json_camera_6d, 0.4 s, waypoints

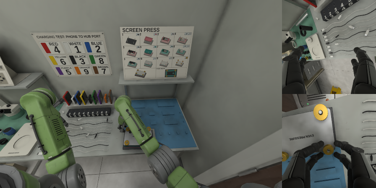R -90 235 703, 0 74 68, -99 -9 10, 25, tips 18 -20 146, 18 21 146, -18 20 147, -18 -24 148. L -489 148 569, -46 49 74, 81 57 13, 126, tips 18 74 147, 18 -74 146, -18 -74 146, -18 74 147. Base. Camera 717, 0 -74 -68
{"right": {"position": [-0.090, 0.235, 0.703], "rotation": [-0.137, 0.671, -0.728, -0.991, -0.091, 0.103], "gripper": 0.025, "thumb": [0.018, -0.020, 0.146], "index": [0.018, 0.021, 0.146], "middle": [-0.018, 0.020, 0.147], "ring": [-0.018, -0.024, 0.148]}, "left": {"position": [-0.489, 0.148, 0.569], "rotation": [0.355, -0.659, 0.663, 0.814, 0.567, 0.129], "gripper": 0.126, "thumb": [0.018, 0.074, 0.147], "index": [0.018, -0.074, 0.146], "middle": [-0.018, -0.074, 0.146], "ring": [-0.018, 0.074, 0.147]}, "base": [0.000, 0.000, 0.000]}

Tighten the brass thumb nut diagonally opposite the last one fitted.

{"right": {"position": [-0.090, 0.232, 0.698], "rotation": [-0.129, 0.671, -0.730, -0.992, -0.085, 0.098], "gripper": 0.027, "thumb": [0.018, -0.021, 0.146], "index": [0.018, 0.021, 0.146], "middle": [-0.018, 0.019, 0.146], "ring": [-0.018, -0.021, 0.146]}, "left": {"position": [-0.489, 0.148, 0.569], "rotation": [0.355, -0.660, 0.662, 0.813, 0.567, 0.129], "gripper": 0.126, "thumb": [0.018, 0.074, 0.147], "index": [0.018, -0.074, 0.146], "middle": [-0.018, -0.074, 0.147], "ring": [-0.018, 0.074, 0.147]}, "base": [0.000, 0.000, 0.000]}
